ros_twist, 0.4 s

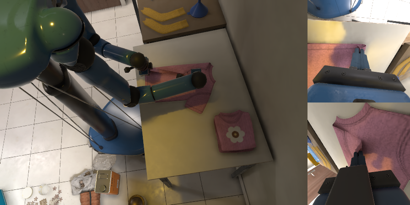R 530 -192 33, 23 53 -82, -32 -75 -58, 3. L 315 -19 28, 19 30 -94, 37 86 35, 3. Base. Camera 197 -758 1108, 5 44 -89, 90 -40 -14

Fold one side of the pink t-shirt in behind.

right_twist: {linear: {x: 0.000, y: 0.000, z: -0.012}, angular: {x: 0.03, y: -0.01, z: 0.01}}
right_gripper: {position: 0.001}
left_twist: {linear: {x: 0.001, y: 0.000, z: -0.002}, angular: {x: 0.03, y: 0.00, z: 0.00}}
left_gripper: {position: 0.000}
cmd_vel: {linear: {x: 0.000, y: 0.000}, angular: {z: 0.000}}
